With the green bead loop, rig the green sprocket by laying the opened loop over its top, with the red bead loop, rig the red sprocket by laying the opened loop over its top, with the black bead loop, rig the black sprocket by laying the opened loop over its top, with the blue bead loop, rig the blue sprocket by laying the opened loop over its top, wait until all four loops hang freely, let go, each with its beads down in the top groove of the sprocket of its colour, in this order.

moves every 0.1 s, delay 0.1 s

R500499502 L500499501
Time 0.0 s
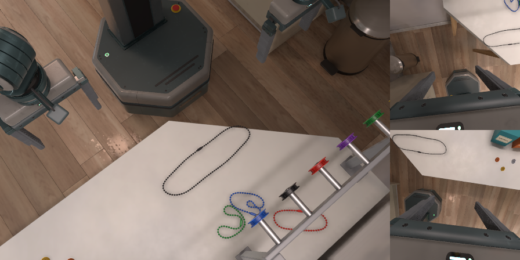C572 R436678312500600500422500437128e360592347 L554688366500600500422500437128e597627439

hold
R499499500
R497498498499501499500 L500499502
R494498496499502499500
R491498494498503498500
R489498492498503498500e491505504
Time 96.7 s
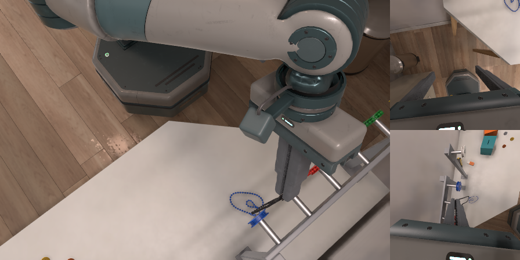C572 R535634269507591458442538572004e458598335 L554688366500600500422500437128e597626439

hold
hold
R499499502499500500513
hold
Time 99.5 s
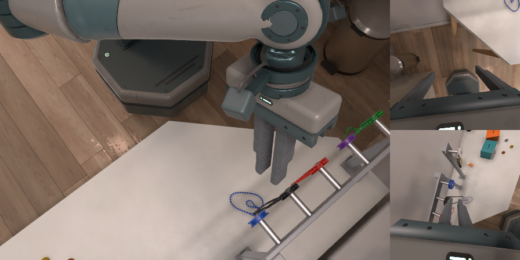C572 R529635278509591459430535562017e446598331 L554688366500600500422500437128e597626439

R483554517501475508500e469526483
R487564512502475508500e474532484
R488569510502475508500e477532486
R490570508502475508500e484536487
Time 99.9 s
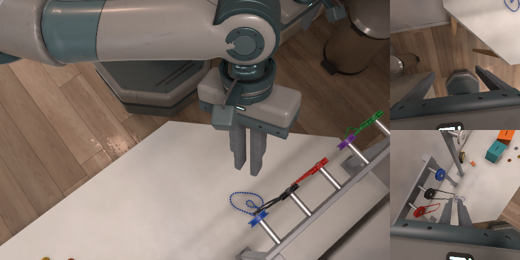C572 R524651282512592462413528541017e434604325 L554688366500600500422500437128e597626439

R492571506501475508500e487536489
R495571502501475508500
R498571499501475508500
R499571496501475508500
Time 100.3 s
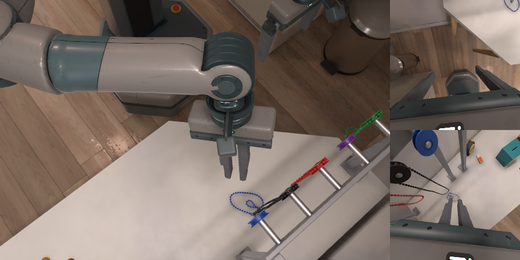C572 R521674283513593466403520517017e429615322 L554688366500600500422500437128e597626439

R501571495501475508500
R502570494501475507500
R502568493500475507500
R503565492500475507500
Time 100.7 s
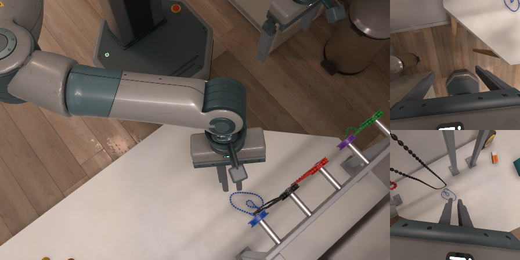C572 R522696281513595471401511490017e429626320 L554688366500600500422500437128e597626439

R504560491500476507500
R505552490500477507500
R506543491500480506500
R505532493500484505500
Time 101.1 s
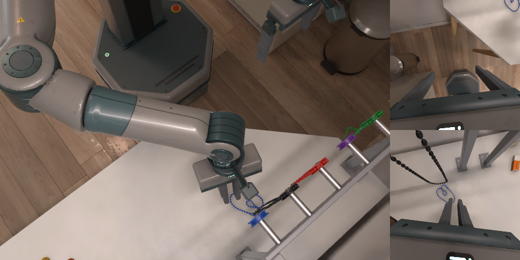C572 R523715278513596475406504465017e433637320 L554688366500600500422500437128e597626439

R503522495500489503500
R502512497
R501505500499497501500
hold
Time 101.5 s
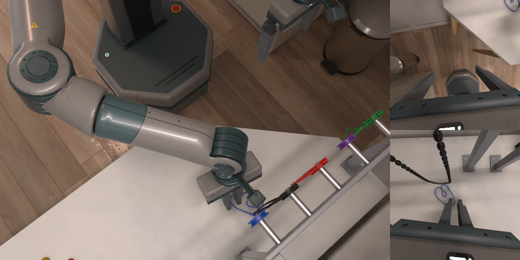C572 R524722276512597477411501454017e437641321 L554688366500600500422500437128e597626439

hold
R500499501500500500500
hold
hold
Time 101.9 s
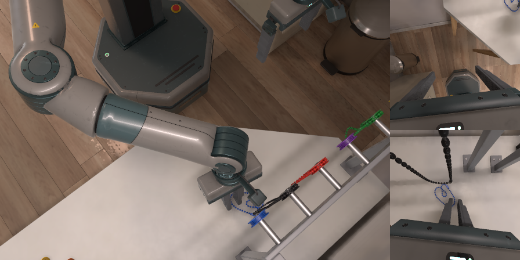C572 R524723276512597477412500453017e437642321 L554688366500600500422500437128e597626439

hold
R500500500
R500503499
R500505499
R501506499
